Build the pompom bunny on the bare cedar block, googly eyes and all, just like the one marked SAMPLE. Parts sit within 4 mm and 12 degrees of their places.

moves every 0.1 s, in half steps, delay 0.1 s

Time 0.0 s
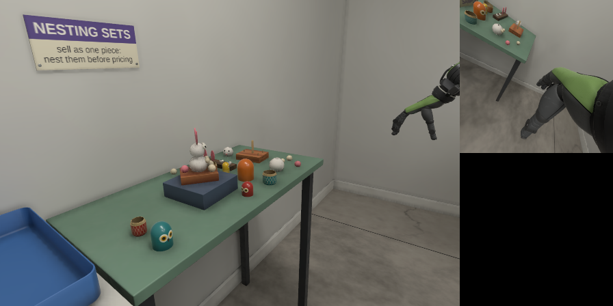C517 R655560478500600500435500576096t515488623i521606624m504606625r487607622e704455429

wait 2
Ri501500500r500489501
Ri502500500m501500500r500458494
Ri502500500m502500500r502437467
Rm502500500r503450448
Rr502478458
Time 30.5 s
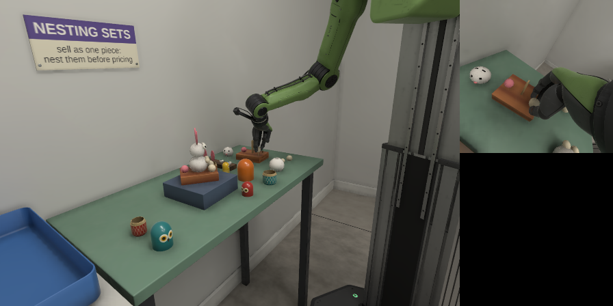C517 R524578521486599508549500587017t515530624i524562625m506563625r490542556e585508512

hold
R502502502
hold
R500504500
R500506500
R500508498500502500500
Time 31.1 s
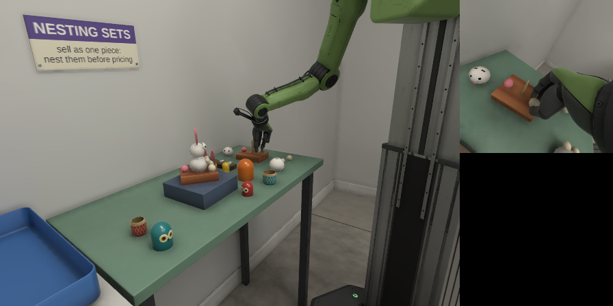C517 R524579521487599508549500587017t515530624i524562625m506563625r490542556e585508512

R500508498
R500508500500502500500
R500510500500502500500
R500512500498502500500
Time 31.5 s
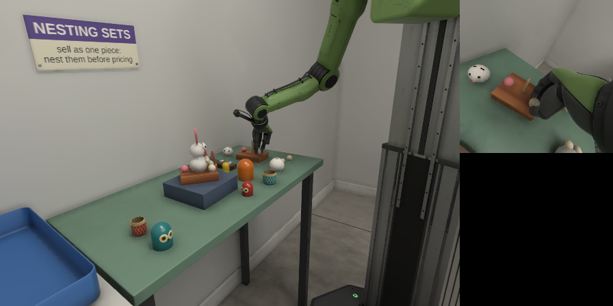C517 R524580521487599507550500587017t515530624i524562625m506563625r490542556e585508511

R500512500500502500500
R500508500500502500500
hold
hold
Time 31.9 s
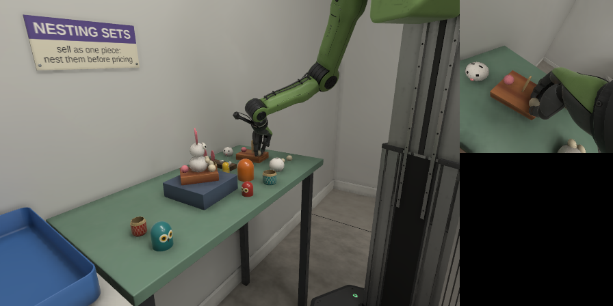C517 R524582521487599507552501586017t515530624i524562625m506563625r490542556e584509510

Rt500507498i499496499m500497498
Rt499500500i500499500m500499500
Rt500499500i500502500m500502500
Rt500498500i500503500m500503500
Rt500497500i500504500m500504500
Rt501494500i500507500m500506500r500499502
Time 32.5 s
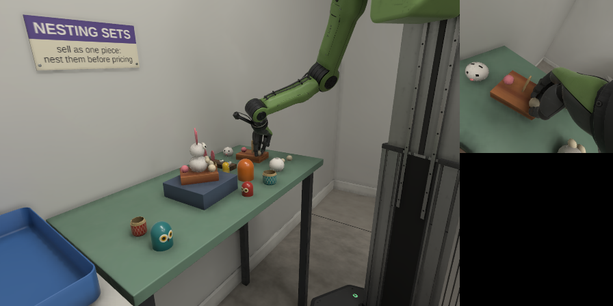C517 R524583521487599507552501586021t514528624i524564626m506565625r490542556e584509510

Rt501496500i500505500m500504500r500499505
Rr500498508
Rr500499506
Rr500500505
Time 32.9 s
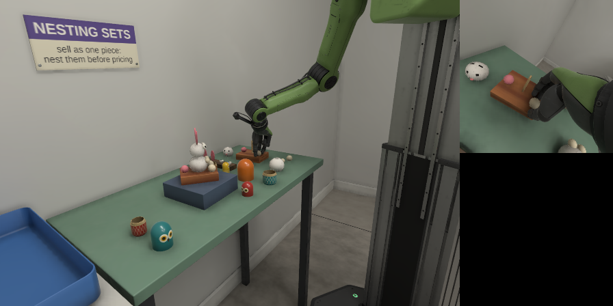C517 R524583521487599507552501586031t515523624i524570626m506570625r490541561e584509510

R500494500
R500486500502498500500
R506474498502494500500r500500501
R514464498502490498500
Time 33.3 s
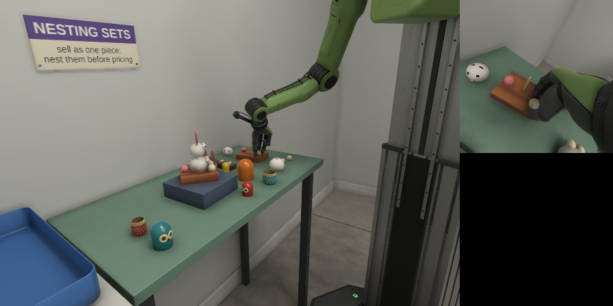C517 R524581521487599507551500586032t515523624i524570626m506570625r490541566e584509511

R536470498502486496500
R566488498500482492500
R586502498496482488500
R590510498496484488500
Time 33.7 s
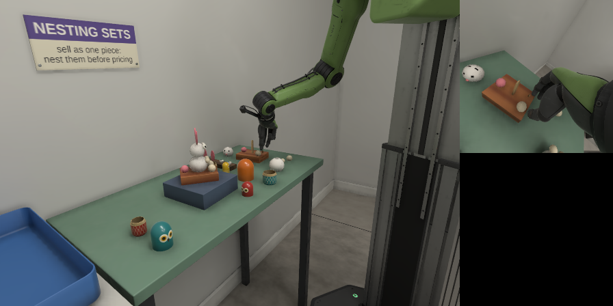C517 R532576520489599507542498591032t515523624i524570626m506570625r490540566e593506516

R580512496494486490500
R570512496494488490500
R556512496496492492500
R542516498496498494500
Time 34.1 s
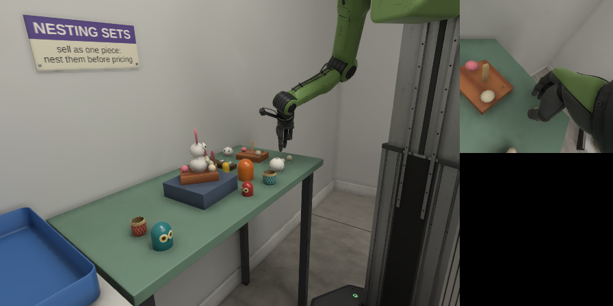C517 R550578520497600502531499595032t515523624i524570626m506570625r490540566e606501520

R528518498
R512518498498504498500
R504514498500504498500
hold
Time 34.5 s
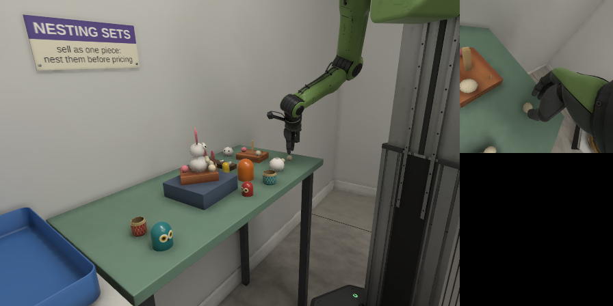C517 R557581520500600500531500595032t515523624i524570626m506570625r490540566e610500520

hold
hold
R498508500500504500500t500498500i500502500m500503500
R498518500500508500500
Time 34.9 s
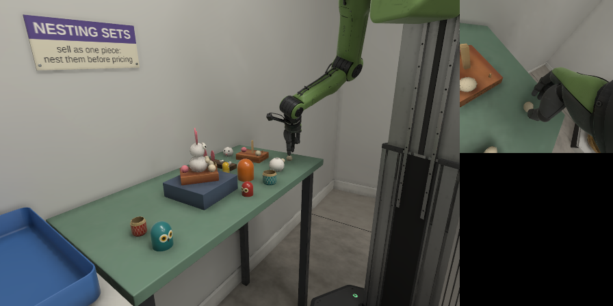C517 R557582519500600500532500595032t515523624i524570626m506570625r490540566e610501519

R498524500500508500500i500502500
R500526498500510500500
R500522498500508500500
R500514500500504500500
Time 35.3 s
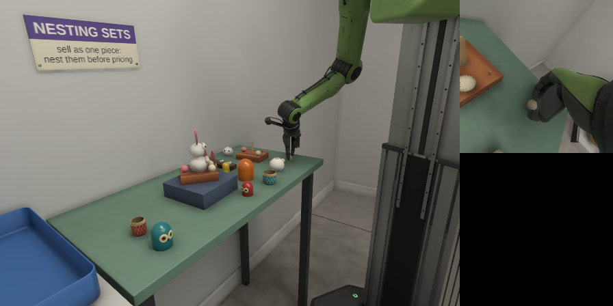C517 R556587519500600500538500592036t515521624i524572626m506573625r490540566e608504516

R500506500
hold
hold
R500500500t500505500i500495500m500496500
Rt500506500i500494500m500495500
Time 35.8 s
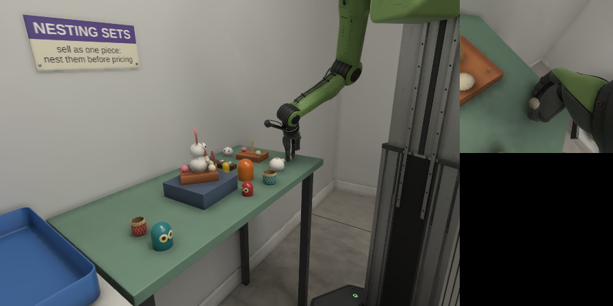C517 R556589519500600500540500592036t515521624i524572626m506573625r490540566e607505515

Ri500494500m500495500
Rt500505500i500494500m500495500
Rt500504500i500494500m500495500
Rt500504500i500494500m500495500
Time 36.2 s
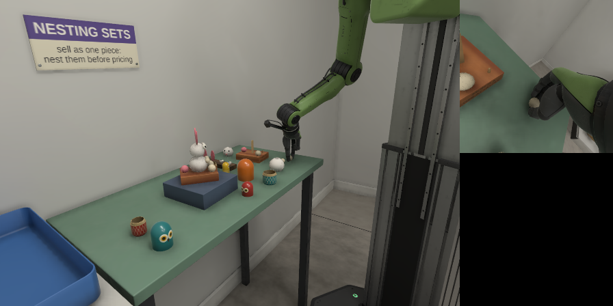C517 R556589519500600500540500592023t515528624i524565626m506567625r490540566e607505515

Rt500499500i500499500m500495500
Rt501505499i499497499m500499499
Rt501511497i499495498m500498498r500500497
hold
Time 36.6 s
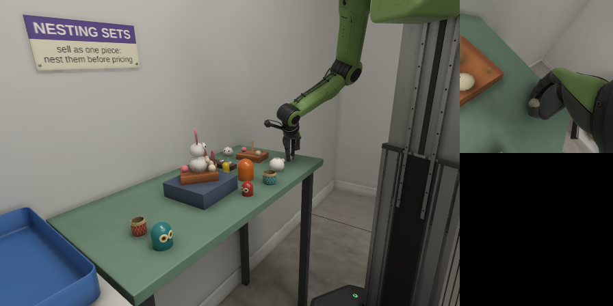C517 R556589519500600500540500592020t515527625i524562626m506563626r490540566e607505515

R500498500r500500497
R500490500500498500500i499494499m500495499r500500497
R500478500500494500500i499493498r500500497
R494464502500484500500t502510498r500500497
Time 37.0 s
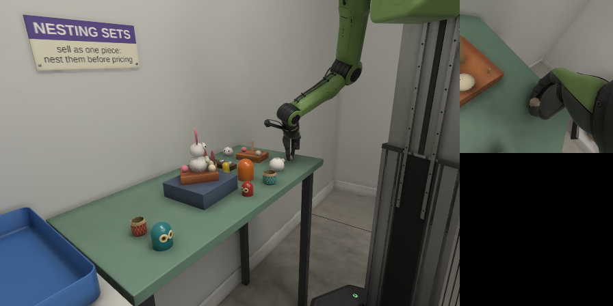C517 R556588519500600500539500592019t514530624i524563626m506564625r490541562e607504515

R486454506500476500500
R458458518498462502500t502511497r500501497
R432466528498450502500m500496498
R418474530500446502500t502512497r500501498
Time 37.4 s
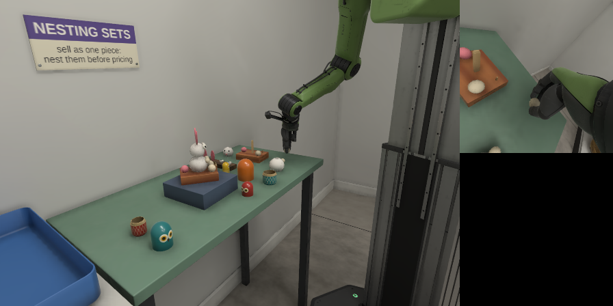C517 R552580521499600500521500598018t515529625i525562626m506563625r490541559e608499522

R418480530500448500500i498494498r500501498
R428484526502456500500t502512497i498493498m500495498
R442486522504466500500t502514496m500494498r500501499
R462500514502488500500
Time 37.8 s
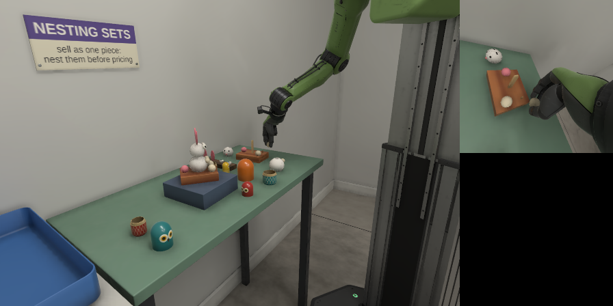C517 R535575528500600500483500599018t515530624i524562626m506563625r490542556e600494530

R482516508500508500500
R494520502500516500500
R498514500500512500500t502509497i499494498m500496498
R500506500500506502500
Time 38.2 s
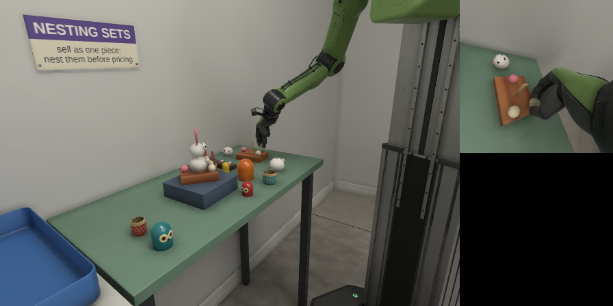C517 R529577530500600501483500598018t515530624i524562626m506563625r490543556e597496528

Rt502509498
Rt502510498m500497499
R500500500
hold
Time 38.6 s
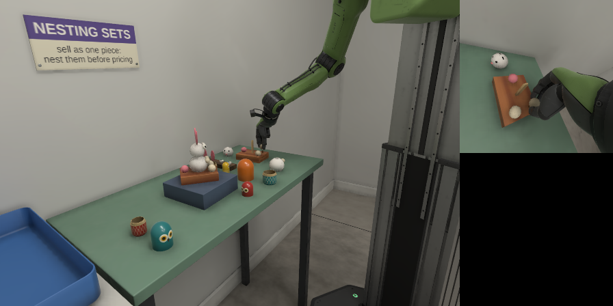C517 R529578530500600500485500599018t515529624i524562626m506563625r490543556e596497527

R498502500
R498504500500500498500
R500506498
R500506498500502500500
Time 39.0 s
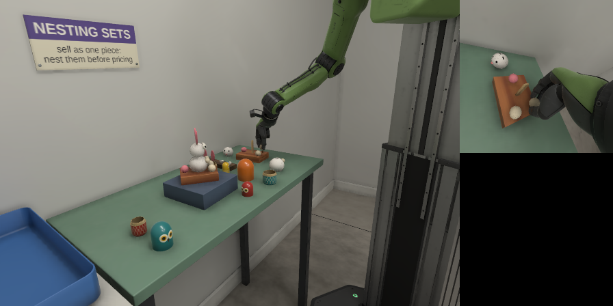C517 R529579530500600500485500599018t515529624i524562626m506563625r490543556e596497526

R500508500
R500508500500502500500
R500508500500502500500
R500510500498504500500
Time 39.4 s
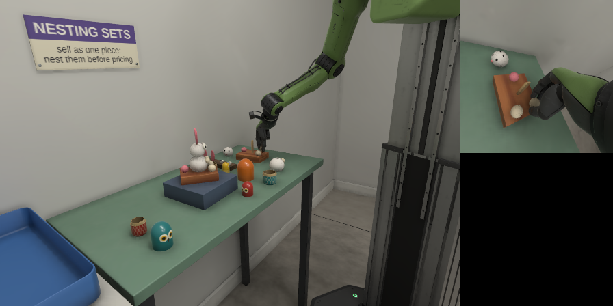C517 R529580530501600500487501599018t515529624i524562626m506563625r490543556e596498525

R500510500
R500510500
R500506500500502500500
hold
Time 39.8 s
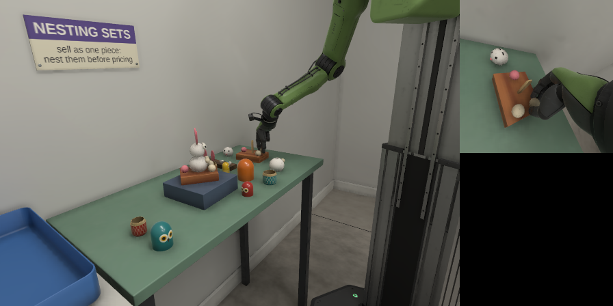C517 R529583530501600499489501599018t515529624i524562626m506563625r490543556e595499524

Rt502511497m500496499
Rt502512497
Rt501509498i499495499m500497499
Rt500503500i500498500m500499500
Rt500499500i500501500m500501500
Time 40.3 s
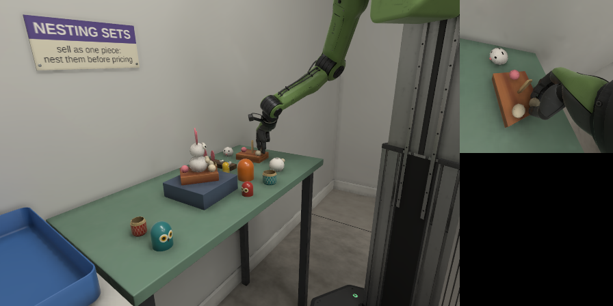C517 R529583530501600499489501599019t515529624i524562626m506563625r490543556e595500524

Rt500498500i500502500m500502500
Rt500497500i500504500m500504500
Rt500496500i500504500m500505500
Rt500496500i500506500r500498504
Rt500498500r500497506
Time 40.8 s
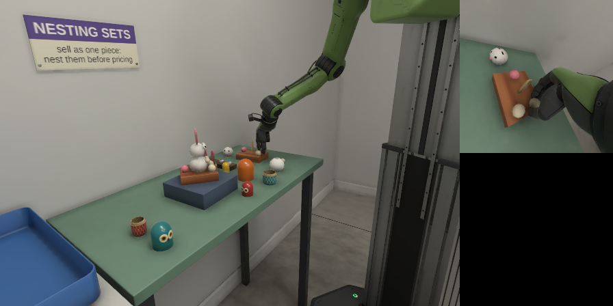C517 R529583530501600499489501599026t515526625i524566626m506568625r490543556e595500524

Rr500497507
Rr500499506
hold
R500492500500498500500r500501502
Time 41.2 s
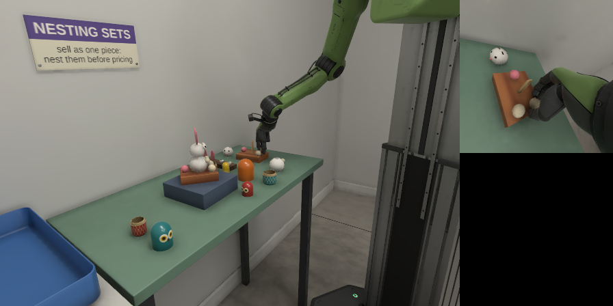C517 R529583530501600499489501599031t514523625i524570626m506570625r490539563e595500524

R500482498502496500500
R500470498504494502500
R500464498504494502500r500500501
R502470500504494502500
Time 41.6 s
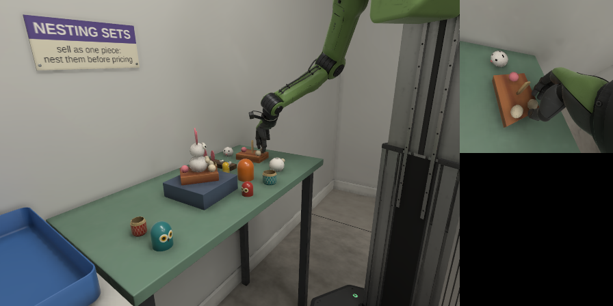C517 R529579530500600500487500599031t514523625i524570626m506570625r490540565e596498526

R502478500
R500488498502498500500
hold
hold
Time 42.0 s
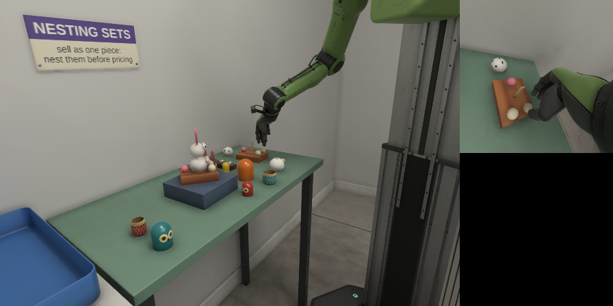C517 R529574530499600502484498599031t514523625i524570626m506570625r490540566e597495529

hold
R502500492498494498500t501497500i499503500m500504500
R504500480496488496500t501489500i499511500m500512500
R508498464494480494500t500481500i500519500m500520500
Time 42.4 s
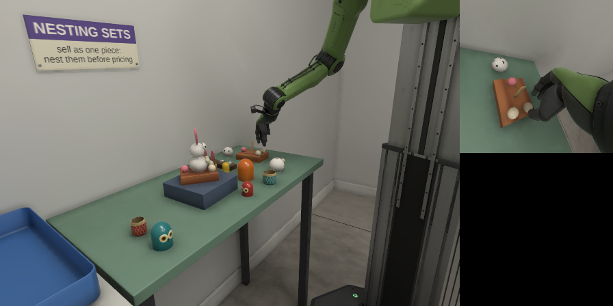C517 R529574529500600502482498598033t515523625i524571626m506570625r490540566e597495529

R512496450492472492500t500483500
R516496432488462490500
R518496418486456488500i500503499m500503500
R520496414486454490500
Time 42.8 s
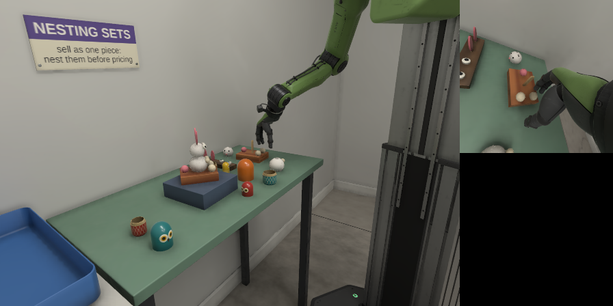C517 R532573518506600496462506592070t515504625i524589626m506590625r490540566e601495528

R520496418486456492500
R518498426488460494500
R514498436488466496500
R510504450490474498500
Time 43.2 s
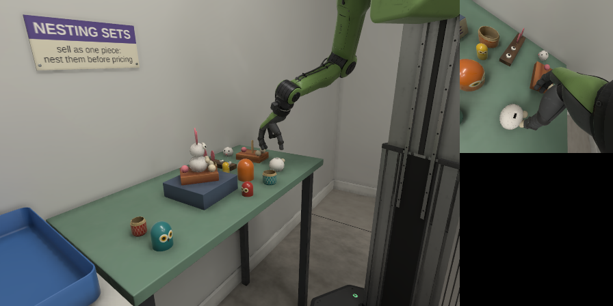C517 R536572501516598489435518574073t515503625i524590625m506590625r490540566e607498524

R508510464492482500500
R506514480494490500500
R504514492
R502510498
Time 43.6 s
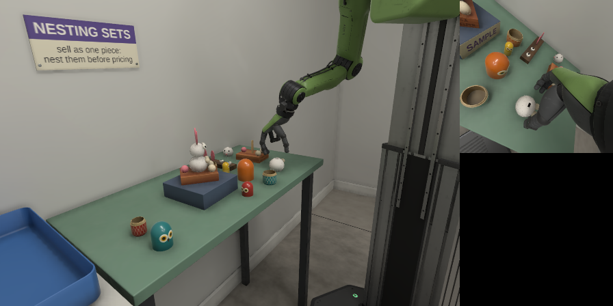C517 R538574493518597486425522562073t515503625i524590625m506590625r490540566e610500520

hold
hold
hold
R500508500500498498500
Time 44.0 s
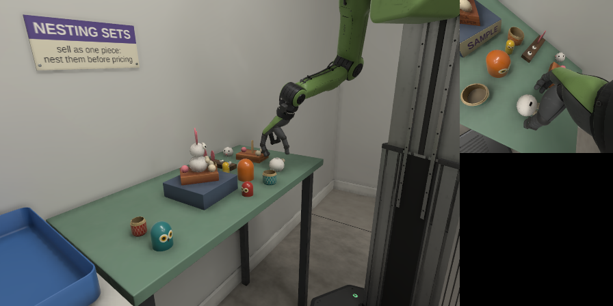C517 R538575492518597486425523562073t515503625i524590625m506590625r490540566e610500520

R498518500
R498528498498498498500
R498536500
R500536500498498500500
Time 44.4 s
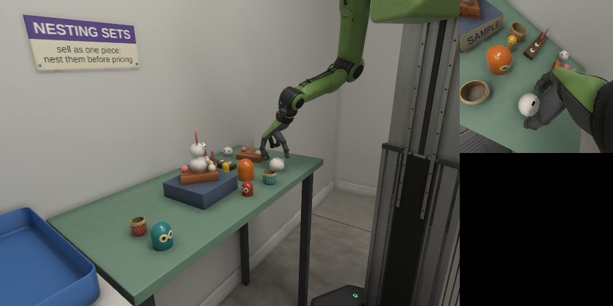C517 R538580492520597486424524560073t515503625i524590625m506590625r490540566e610502517

R500530500498498500500
R500520500498500500500
R500512500
R500506500
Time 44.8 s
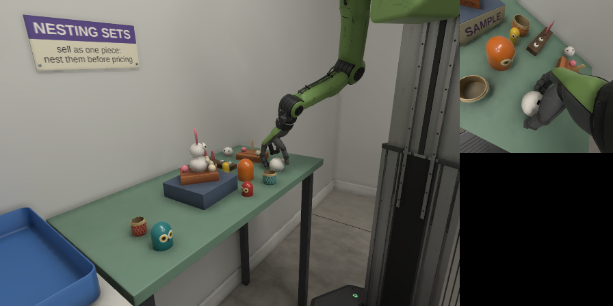C517 R538586492520597484424526560073t515503625i524590625m506590625r490540566e610504515

hold
hold
Rt500503500i500495500m500496500
Ri500494500m500495500
Rt500503500i500494500m500495500
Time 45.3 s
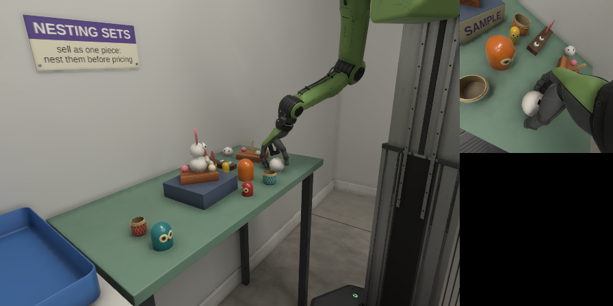C517 R538586492520597484424526560069t515504625i524588625m506588625r490540566e610504514

Rt500503500i500494500m500495500
Rt500503500i500494500m500495500
Rt500503500i500495500m500495500
Rt500504500i500495500m500495500
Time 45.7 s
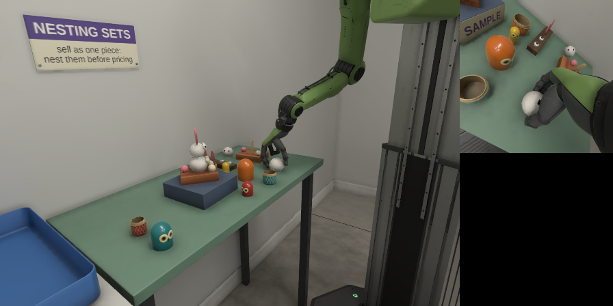C517 R538586492520597484424526560058t515508625i524580625m506582625r490540566e610504514

Ri500495500m500495500
Rt500504500i500495500m500495500
Rt500499500i500501500m500495500
Rt500500499i499500500m500499500
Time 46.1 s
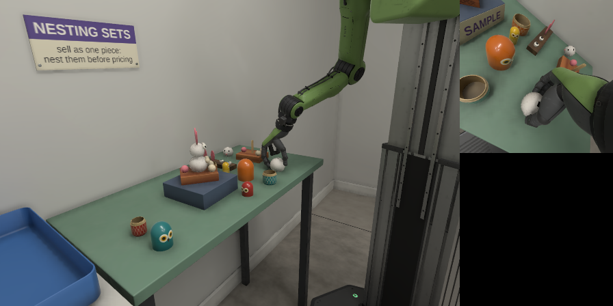C517 R538586492520597484424526560052t515510625i524576625m506577626r490540566e610504514

Rt500509500i499496500m500497499r500500499
Rt501519498i499491499m500494498r500500497
Rt501523497i499489498m500490497
R500498500r500500497
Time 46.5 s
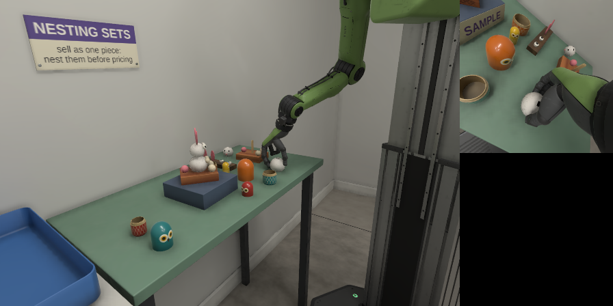C517 R538586492520597484424526560050t515511624i524576625m506576625r490540564e610504514

R500492500t501523497i499487498m500487497r500500497
R500482500502500500500r500500497
R500468498m500488497r500500497
R500460498502502502500
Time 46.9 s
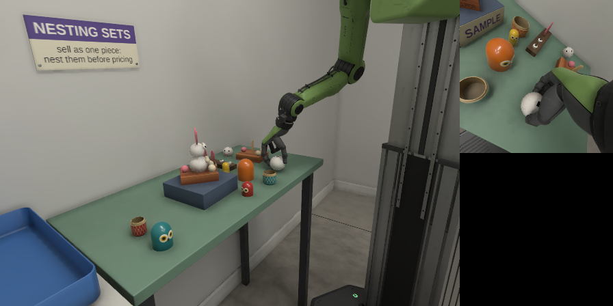C517 R538583492520597485424525560049t515511625i524575625m506575625r490540561e610504515

R502466498t501524496r500501497
R502476498502500500500
hold
Rr500501498
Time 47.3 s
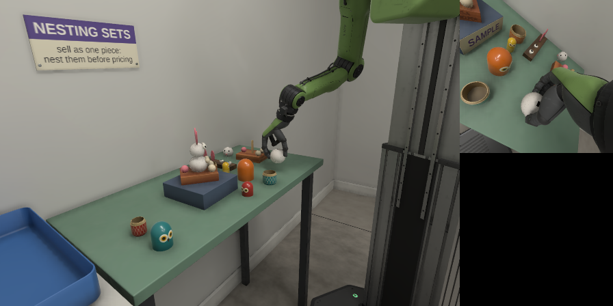C517 R538577492519597486424524561049t515511625i524575626m506575625r490541557e610501518

R500500500
hold
Rr499501500 B500500499
B500500491
B500500476
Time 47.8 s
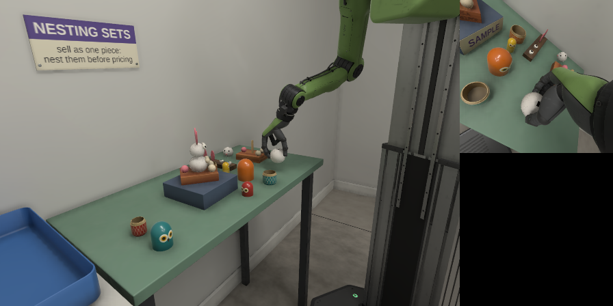C517 R538577492519597486424524561049t515511625i524575626m506575625r490542556e610501518

B500500460
R502500502 B500500447
B500500437
B500500432
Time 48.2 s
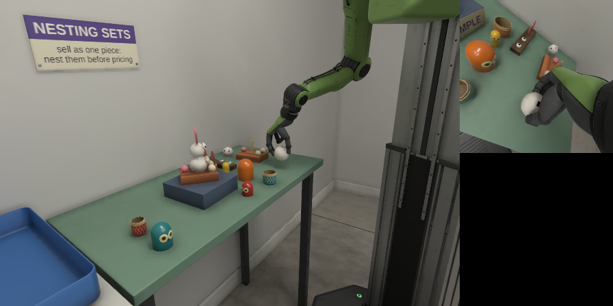C517 R544577501518597484431524569048t515511625i524575626m506575625r489543556e619501519

B500500432
B500500437
B500500446
B500500460
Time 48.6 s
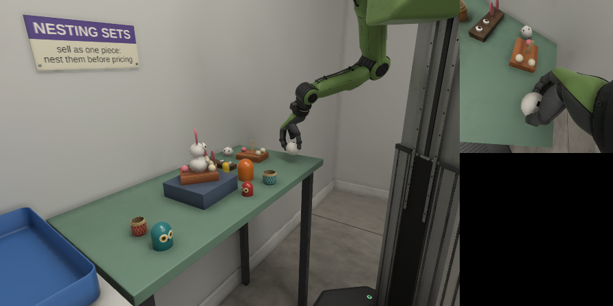C517 R560577516514597481446524581048t515511625i524575626m506575625r489543556e636501518

B500500474
hold
R497498499
hold
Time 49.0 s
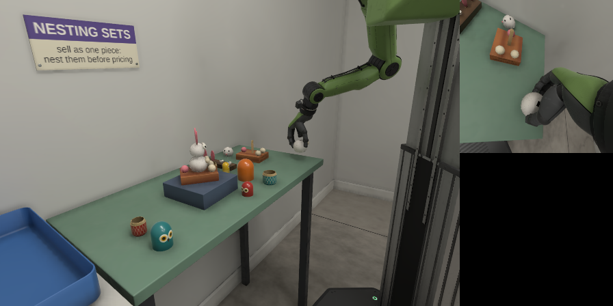C517 R567577521512597480454524585048t515511625i524575626m506575625r489543556e644501517

hold
R500500500
hold
hold
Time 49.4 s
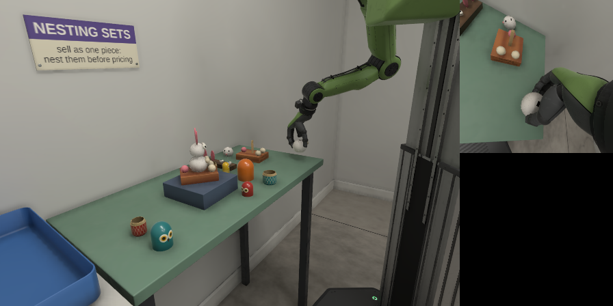C517 R566577521512597480453524585048t515511625i524575626m506575625r489543556e643501517

R490496502500506500500
R478492505501514502500
R463486509501524502500
R449480513501534502500
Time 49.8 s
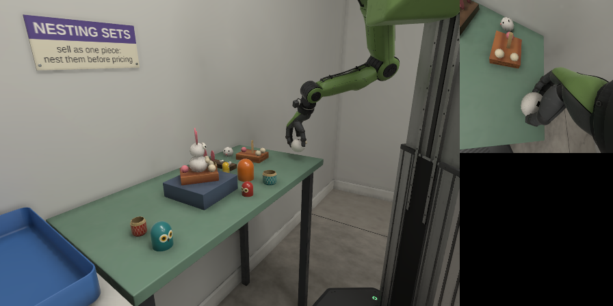C517 R564576521511597479458523588048t515511625i524575626m506575625r489543556e641502517

R432474518502544504500
R418470522502554504500
R412466524501558502500
R410464523501560502500
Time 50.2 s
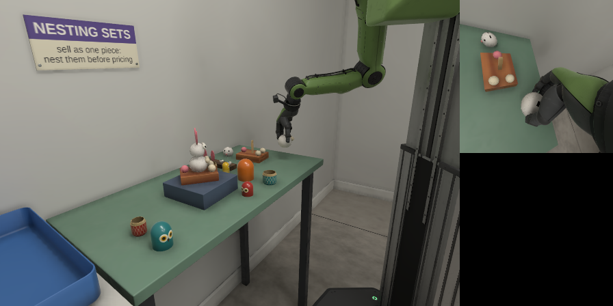C517 R549571525501598478488522597048t515511625i524575626m506575625r489543556e626509515

R412464522499558503500
R418466522499556503500
R429470517499548503500
R441476514499540503500
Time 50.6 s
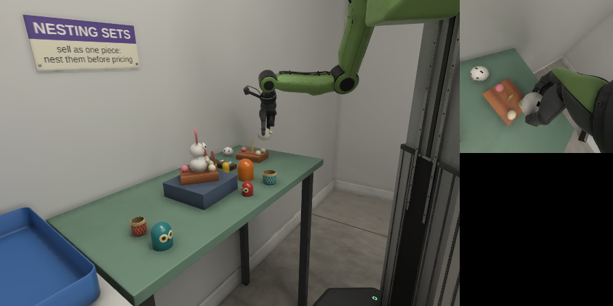C517 R530563530490597479530523593048t515511625i524575626m506575625r489543556e601512513

R459494511499528503500
R476512506498516501500
R491518504498508501500
R496516502
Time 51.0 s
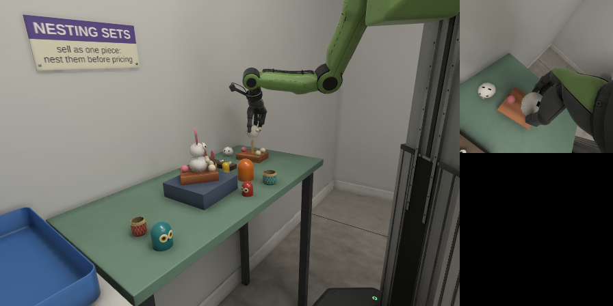C517 R520562532484597481550524583048t515511625i524575626m506575625r489543556e588511511

hold
hold
hold
R500502500500502500500
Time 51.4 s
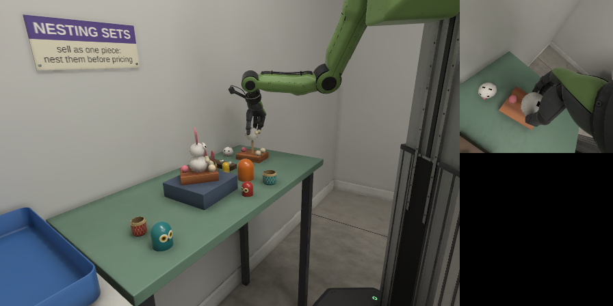C517 R519564532484597481551525582048t515511625i524575626m506575625r489543556e588511511

R503504501500506500500
R502504499500506500500
R502506499
R500508500
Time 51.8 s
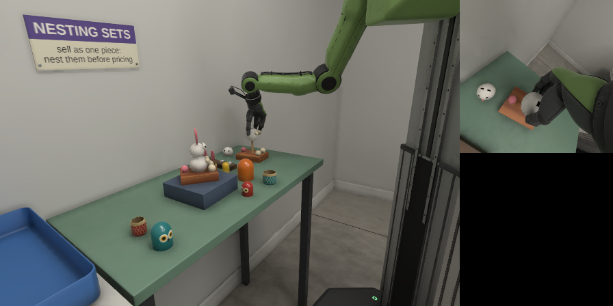C517 R519565532483597481554525581048t515511625i524575626m506575625r489543556e588511511

R500508500
R500508500
R500508500
R500510500t502524496i498487497
